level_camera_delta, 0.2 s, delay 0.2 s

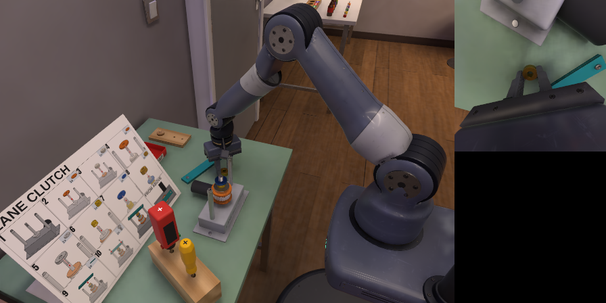R -30 718 771, 1 100 0, -92 1 -39, 28. Base. Camera 1533, -2 64 77, 100 3 0

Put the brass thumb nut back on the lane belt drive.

R500476499500497500472 B500500500
